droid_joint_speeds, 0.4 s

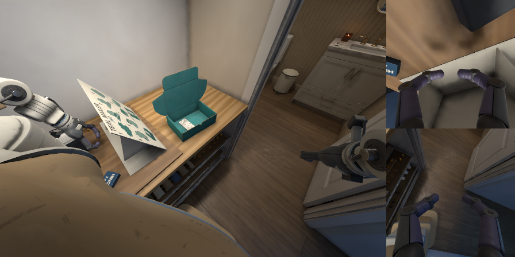R joints 136 7 -119 127 -70 -2 -75, 406 -178 245, 54 -17 -83, 7 -97 25, 47, tips 0 -32 146, 0 31 147. L joints 92 122 -100 109 -69 6 -50, 150 592 81, 25 -11 -96, 59 81 6, 24, tips 0 21 130, 0 -20 131. Torso joints 523. Base. Head 32 49. Camera 82 46 569, 56 34 -76, 52 -85 0

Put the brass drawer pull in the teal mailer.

[0.00, 0.00, 0.00, 0.01, 0.00, 0.00, 0.00, 0.63, 0.000, 0.000, 0.000, 0.000, 0.000, 0.000, 0.00, 0.00, 0.00, 0.01, 0.00, 0.00, 0.00, 0.81, 0.000, 0.000, 0.000, 0.000, 0.000, 0.000, 0.000, -0.028, 0.031, -0.067, 0.00, 0.00]
